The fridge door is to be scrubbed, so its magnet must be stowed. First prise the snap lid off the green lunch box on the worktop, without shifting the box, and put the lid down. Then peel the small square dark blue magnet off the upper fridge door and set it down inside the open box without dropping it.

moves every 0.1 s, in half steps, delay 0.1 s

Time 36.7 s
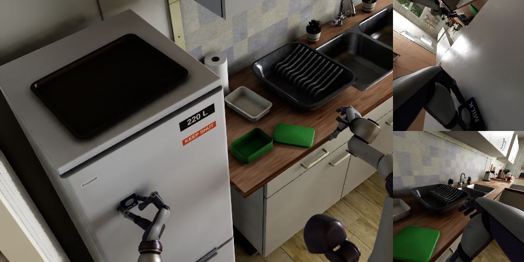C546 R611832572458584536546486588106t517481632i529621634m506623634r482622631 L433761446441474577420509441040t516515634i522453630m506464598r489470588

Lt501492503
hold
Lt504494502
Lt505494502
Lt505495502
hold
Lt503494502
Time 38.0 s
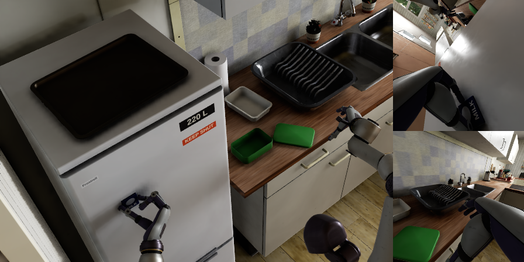C546 R611832572458584536546486588106t517481632i529621634m506623634r482622631 L433761447439474575421509439040t518515635i522453629m506464598r489470588

L521500521
L523500522498500500500t499493502
L525500524t501493502
L527500524t502492503
L529502525t503492503
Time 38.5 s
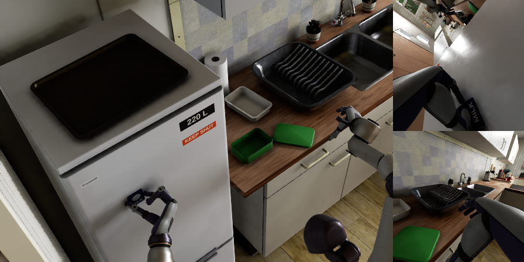C546 R611832572458584536546486588106t517481632i529621634m505623634r482622631 L439760451438474574422508438041t515516634i522455628m506464598r489470588

L527502524i500499500
L521500521
L516500517
L512502514i500500501
hold
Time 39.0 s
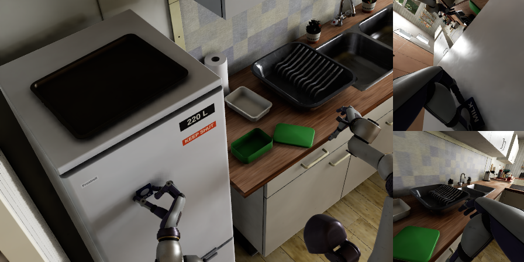C546 R611832572458584536546486588106t517481632i529621634m505623634r482622631 L444760455438474574422509438041t517516634i522455628m506464598r489470588

hold
Lt502491503
Lt503493503i500501500
hold
L503502507i500501499
L505502509500502500500
L509500509t498491503i500497502
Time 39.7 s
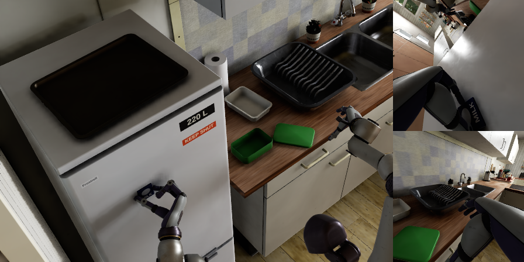C546 R611832572458584536546486588106t517481632i529621634m505623634r482622631 L444761455438474574422508438041t518517634i522456628m505464598r489470588

L512500512
L516500517t499493503
L521500519500504500500t502494502i500499501
L525500522i500498501
L525500524
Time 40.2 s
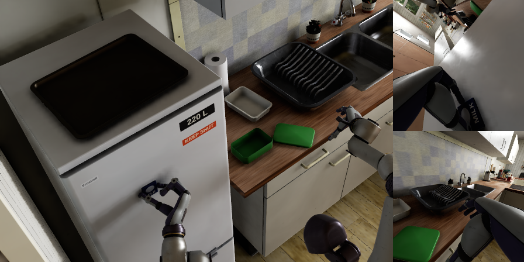C546 R611832572458584536546486588106t517481632i529621634m505623634r482622631 L448761458439474575421509439040t515516634i522456628m505464598r489470588

L527500524
L529500525
L500500500500500500500
hold
Li500501500
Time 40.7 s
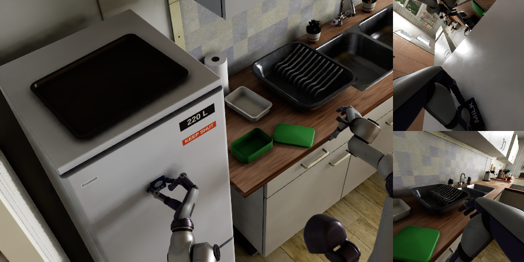C546 R611832572458584536546486588106t517481632i529621634m506623634r482622631 L451761460438474574422509438040t517515635i522453629m506464598r489470588

Lt501496501i500502499
L499500504
hold
Lt502495502
L501500504500502500500
L505500507500504500500
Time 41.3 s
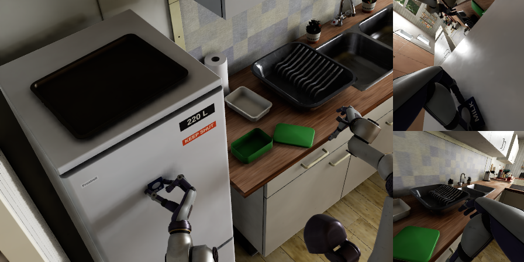C546 R611832572458584536546486588106t517481632i529621634m506623634r482622631 L451761460438474575422509438040t517515635i522454629m505464598r489470588

L509500509500504500500
L514500512500504500500
L518500517500506500500
L521500519
L525500520
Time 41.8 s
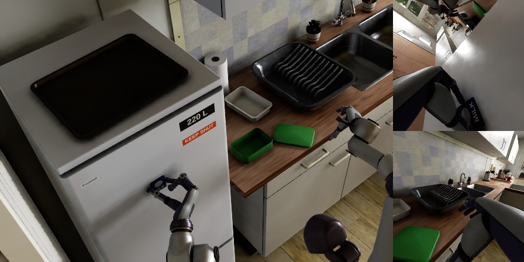C546 R611832572458584536546486588106t517481632i529621634m506623634r482622631 L454761462440474576420509440042t516518634i522455628m505464598r489470588

L525498520t502492503
L494500497500500500500t501492503
hold
Lt502495502
Li500502499
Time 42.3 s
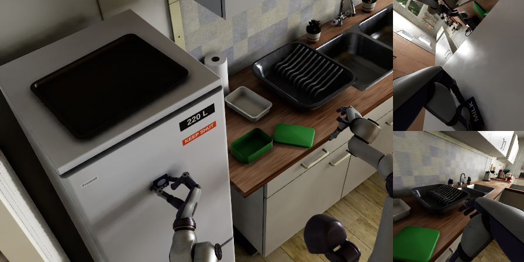C546 R611832572458584536546486588106t517481632i529621634m505623634r482622631 L455761462440474576421509440040t516515635i522454629m505464598r489470588

Lt502494502
Lt501494502
Lt500498500
Lt499499500
Lt499497500
Lt500492501
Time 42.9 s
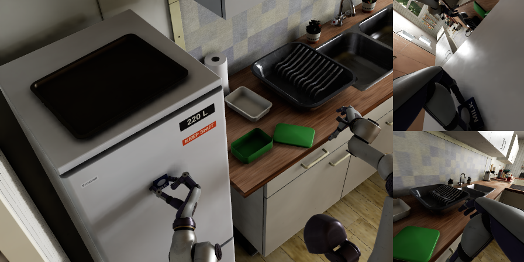C546 R611832572458584536546486588106t517481632i529621634m505623634r482622631 L455761463440474576420509440041t515516634i522455629m505464598r489470588

Lt501491502
Lt502487503
Lt504484504
Lt505480504
Lt506479504
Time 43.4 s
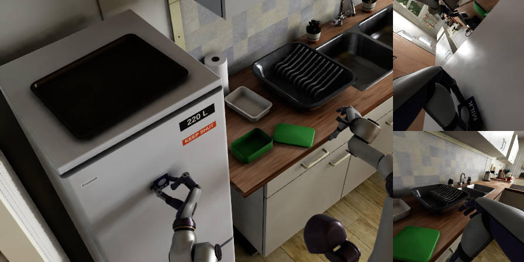C546 R611832572458584536546486588106t517481632i529621634m506623634r482622631 L455761462440474576421509440037t515512635i522452630m505464598r489470588

Lt506478503
Lt505478503
hold
Lt502499501i500501500
Lt503498502i500501500
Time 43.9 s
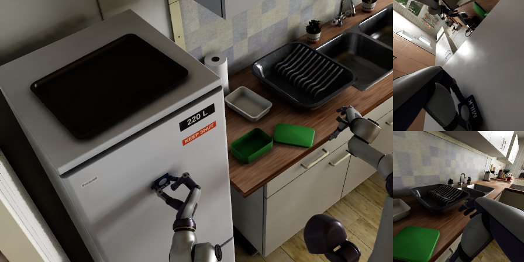C546 R611832572458584536546486588106t517481632i529621634m506623634r482622631 L455761462440474576421509440036t516509636i522450631m505464598r489470588

hold
Lt504498501
Lt503502499
Lt503503499
Lt503503499
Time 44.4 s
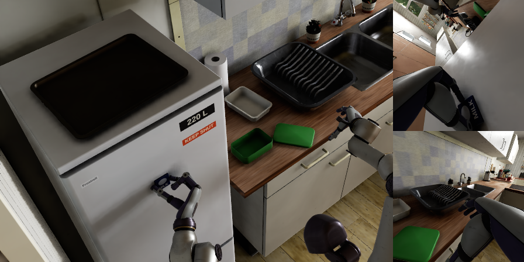C546 R611832572458584536546486588106t517481632i529621634m506623634r482622631 L455761462440474576420509440039t518513635i522451630m505464598r489470588

Lt502499500
Lt501496501
Lt499497501
Lt498497501
Lt497497501
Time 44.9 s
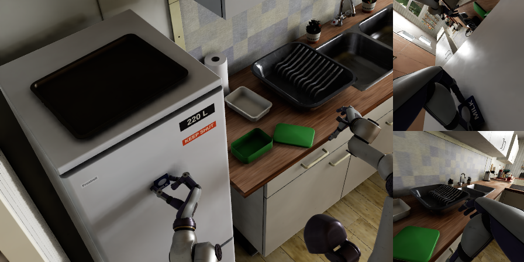C546 R611832572458584536546486588106t517481632i529621634m506623634r482622631 L455761462440474576420509440040t517514635i522452630m505464598r489470588

hold
Lt498492502i500503498
Lt498487503i499505497
Lt500483504i500506497
Lt501481504
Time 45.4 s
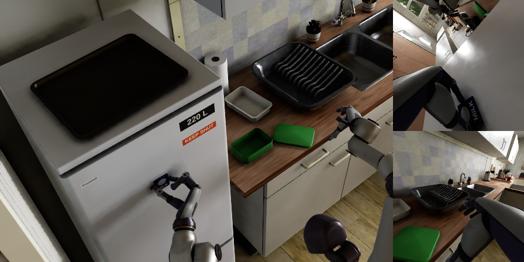C546 R611832572458584536546486588106t517481632i529621634m505623634r482622631 L455761462440474576421510440037t514511636i522453630m506464598r489470588

Lt503481504i499505498
Lt505482504
Lt506482504
Lt506481504
Li500507496
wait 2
Lt501497501i500501499
L503500509t500498500i500499500
L505500509500502500500i500499501
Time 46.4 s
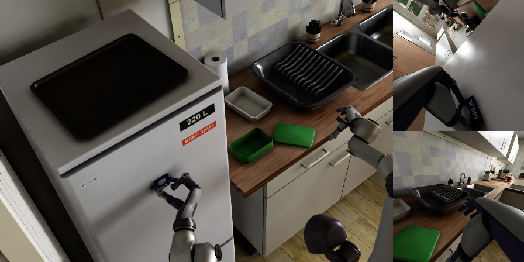C546 R611832572458584536546486588106t517481632i529621634m506623634r482622631 L455761462440474576421509440037t516512636i522454629m506464598r489470588

L509500509t500495501
L510500512500502500500t501495502i500497502
L514498514
L520498517500502500500
L521498521
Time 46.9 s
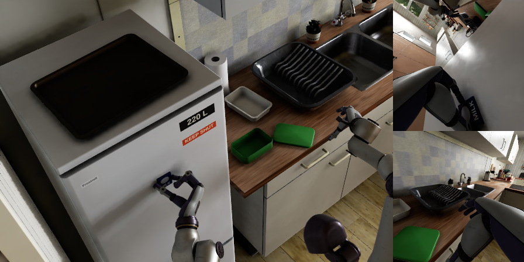C546 R611832572458584536546486588106t517481632i529621634m505623634r482622631 L458761464440474576420509441037t515512636i522453629m505464598r489470588

L523500522
L523500522
L525498522t502495502
L523498520
L523498520t501495501
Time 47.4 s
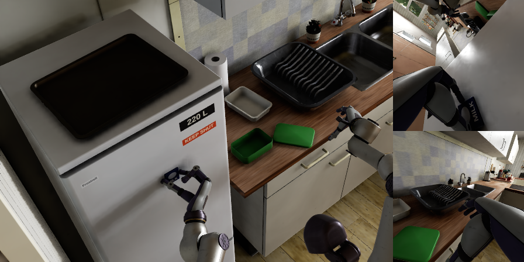C546 R611832572458584536546486588106t517481632i529621634m505623634r482622631 L464761469440474576420509440040t515514635i522453630m506464598r489470588

L523498522t501495502i500501500
L525498522t501496501
L493500495500500500500t501496501
Li500499500
Lt502498501i500501499
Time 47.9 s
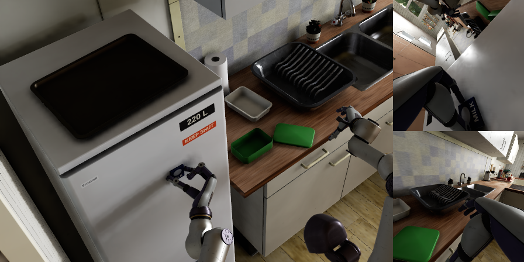C546 R611832572458584536546486588106t517481632i529621634m506623634r482622631 L465761470440474576420509440039t515513635i522452630m505464598r489470588

Li500503498
Li500502499
Lt501499500i500501500
Lt501502499
Lt500502499
Lt501500500
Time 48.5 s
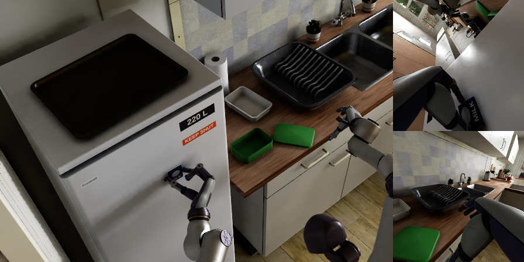C546 R611832572458584536546486588106t517481632i529621634m506623634r482622631 L465761470440474576420509440041t515516634i522453630m506464598r489470588

Lt501497501
Lt502496501
hold
hold
hold
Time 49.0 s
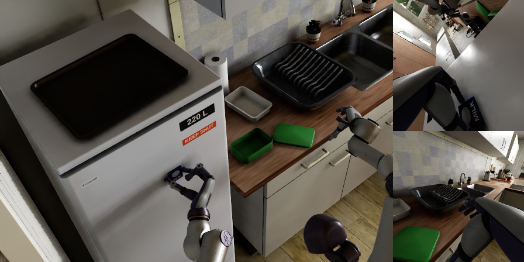C546 R611832572458584536546486588106t517481632i529621634m505623634r482622631 L465761470440474576420509440040t516515634i522453630m506464598r489470588

hold
L502500502
hold
L505500505t502498501
L509500507500502500500
L513500510
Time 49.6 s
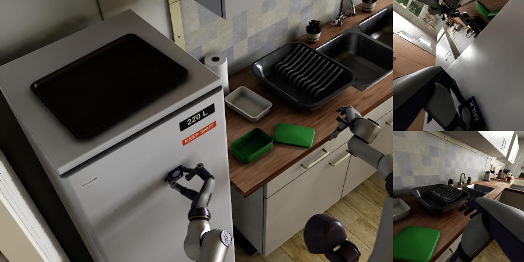C546 R611832572458584536546486588106t517481632i529621634m506623634r482622631 L466761471440474576420509440041t517516634i522453630m505464598r489470588

L516500513t499497501
L520498515t498496501
L516498513t497496501
Lt497498500
L502500502t500497500
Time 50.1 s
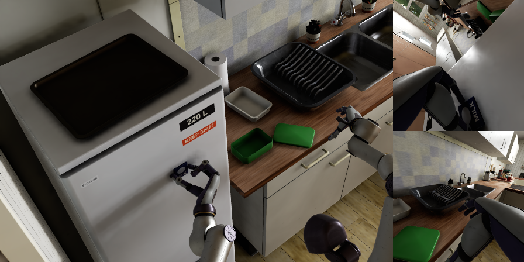C546 R611832572458584536546486588106t517481632i529621634m506623634r482622631 L470761473440475576420509441040t514515634i522454630m505464598r489470588

Lt503497501
L500500500t506497501
L498500500500504500500t508498501
L498500502500506500500t508498501
Lt508498501
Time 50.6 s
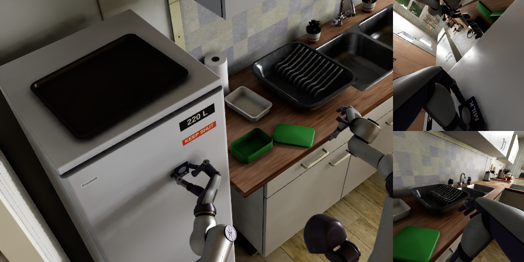C546 R611832572458584536546486588106t517481632i529621634m505623634r482622631 L470761473442474577419509442040t516515634i522453630m506464598r489470588

Lt509498501
L497498504500504498500
Lt509499500
Lt508498500
L500500502500500500500t507498501i500500499
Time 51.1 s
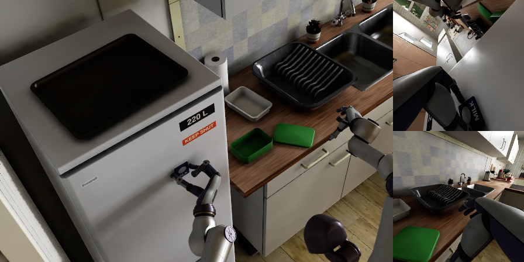C546 R611832572458584536546486588106t517481632i529621634m505623634r482622631 L470761473442474577419509442040t517515634i522453630m506464598r489470588

Lt507498501i500499500
Li500501500
Lt501496501i500501500
Lt498496501
Lt495486503i500501499
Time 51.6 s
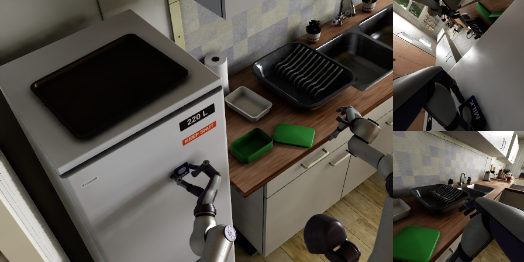C546 R611832572458584536546486588106t517481632i529621634m506623634r482622631 L470761473441475577420509441041t519515634i522453630m506464598r489470588

Lt493480503i500502498
Lt492476503i500503498
Lt495476502i500505497
L498498502t501477502i500506497
Lt507480503i499506497
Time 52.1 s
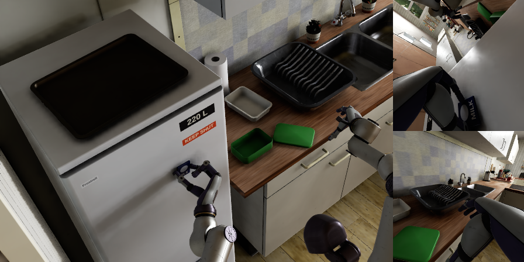C546 R611832572458584536546486588106t517481632i529621634m505623634r482622631 L471761473442475577419509442032t508504636i523449631m506464598r489470588

Lt508485502i500506497
Lt507489503
Lt507492503
hold
hold
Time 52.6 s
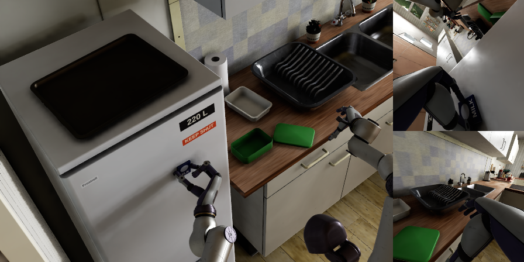C546 R611832572458584536546486588106t517481632i529621634m505623634r482622631 L471761473442475577419509442033t514506637i522450631m505464598r489470588

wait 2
L495498505
L497498506
L499498508
L504498511
L508498513
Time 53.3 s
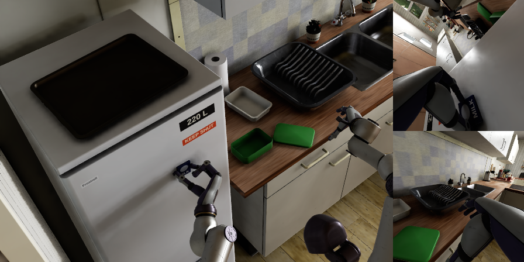C546 R611832572458584536546486588106t517481632i529621634m506623634r482622631 L471761473441475577419509441034t514508637i522451630m506464598r489470588

L516500517t503496500
L519500519t504499500i500504498
L523500522t505497500i500504498
L523498520t506492501i500504498
L523498520
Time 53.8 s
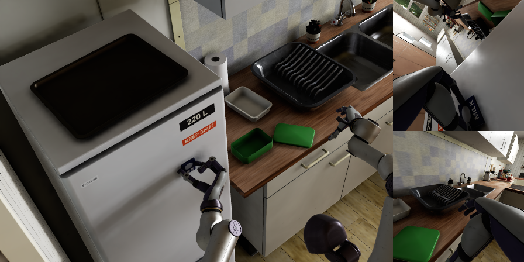C546 R611832572458584536546486588106t517481632i529621634m506623634r482622631 L476761477441475577420509441036t516511635i522454629m505464598r489470588

L525498522t505486502
L525498522t503482503
Lt502477502i500505497
L503498509t500478502
L499498506t499479502
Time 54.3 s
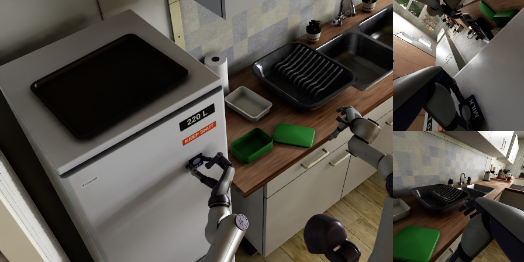C546 R611832572458584536546486588106t517481632i529621634m505623634r482622631 L481761480441475577420509441033t517507636i522451630m505464598r489470588

L500500502500500500500t499483502
Lt500486502
Lt502489502
hold
hold
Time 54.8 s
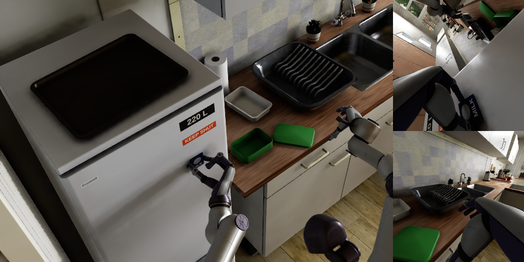C546 R611832572458584536546486588106t517481632i529621634m505623634r482622631 L481762480441475577420509441033t516507636i522451631m506464598r489470588

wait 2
L497500504
L501500506
L505500509
L512500512
L518500517
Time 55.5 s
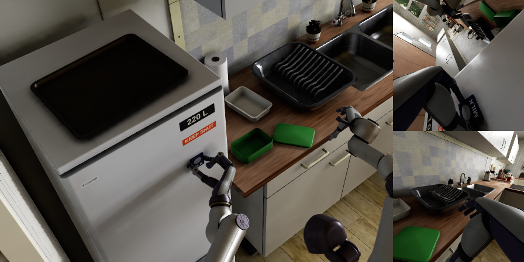C546 R611832572458584536546486588106t517481632i529621634m505623634r482622631 L482762481441475576420509441034t516508636i522452630m506464598r489470588

L521500519
L523500520
L525498522
L525498522
L525500522
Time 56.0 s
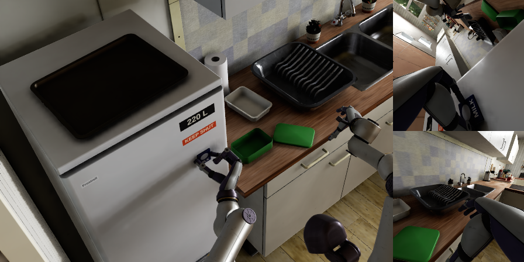C546 R611832572458584536546486588106t517481632i529621634m505623634r482622631 L488761486441475576420509441034t516508636i522452630m505464598r489470588

L523500520
L521500519
L516500517t500493501
L514500514
L506500511
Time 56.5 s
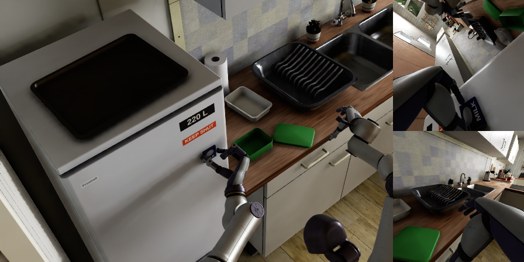C546 R611832572458584536546486588106t517481632i529621634m506623634r482622631 L494762489440475576421509440031t513508636i522457627m505464598r489470588

Lt502495501
Lt500496501
hold
hold
L497498504500498500500
L497498506500496500500
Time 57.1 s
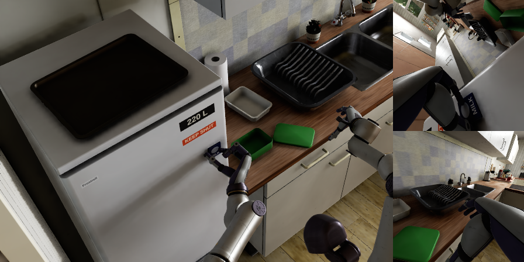C546 R611832572458584536546486588106t517481632i529621634m505623634r482622631 L494762490440475576420509440028t514505636i522458626m506464598r489470588

hold
hold
Lt500499501i500497502
Lt499497502i500497503
hold
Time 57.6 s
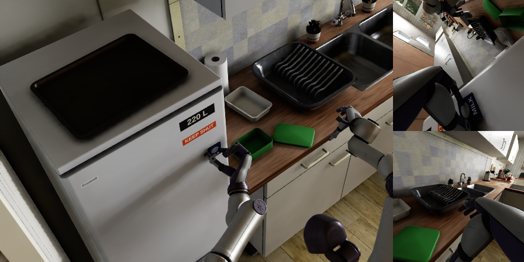C546 R611832572458584536546486588106t517481632i529621634m505623634r482622631 L494762491439475575422509439027t514505637i522459625m506464598r489470588

Lt499497501i500496503
Lt498505498i500494504
Lt498510497i501493505
L495500503t498515495i501492505
Lt500507498
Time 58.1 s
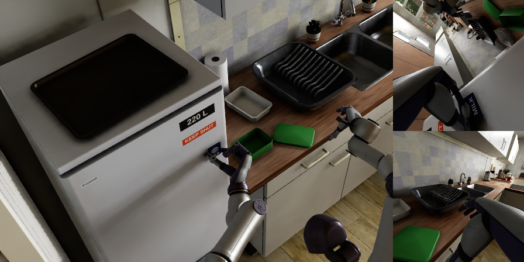C546 R611832572458584536546486588106t517481632i529621634m506623634r482622631 L495762491439475575421509439033t512511636i522459627m506464598r489470588

Lt501500500i501492505
hold
Lt501497501
Lt501498501
Lt501498501i501494504
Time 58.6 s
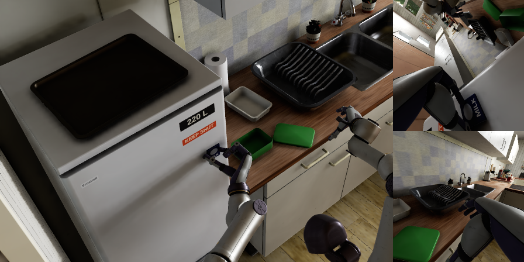C546 R611832572458584536546486588106t517481632i529621634m505623634r482622631 L495762490439475575421509439036t513513635i522457627m506464598r489470588

hold
Lt500501500
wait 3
Lt500499500
hold
hold
Lt500498501
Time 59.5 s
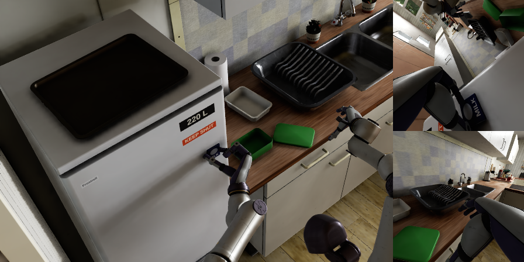C546 R611832572458584536546486588106t517481632i529621634m506623634r482622631 L495762490439475575421509439035t513512635i522458627m506464598r489470588

hold
Lt500499500
Lt500501499
Lt500502499
Lt500500501
